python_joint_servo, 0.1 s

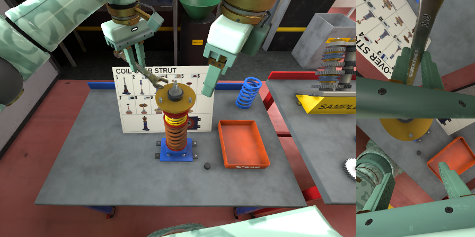R joints 127 42 -94 120 147 -105 62, 390 -135 436, 8 8 -99, 77 -64 1, 70. L joints 95 6 -67 65 131 -140 -35, 560 33 374, 1 0 -100, -57 82 0, 19. Torso joints 317. Base. Head -10 53. Camera 147 -13 644, 59 -11 -80, -17 -98 0
right.servo_j([2.215, 0.731, -1.634, 2.101, 2.557, -1.841, 1.076])
right.gripper.move(0.070)
left.servo_j([1.665, 0.097, -1.171, 1.126, 2.290, -2.449, -0.605])
left.gripper.move(0.019)
torso.move(0.317)
base.move(0.000, 0.000, 0.000)
head.move(-0.176, 0.924)

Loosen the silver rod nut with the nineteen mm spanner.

right.servo_j([2.215, 0.731, -1.634, 2.102, 2.557, -1.841, 1.076])
left.servo_j([1.668, 0.093, -1.175, 1.131, 2.294, -2.447, -0.597])
left.gripper.move(0.000)
head.move(-0.173, 0.926)
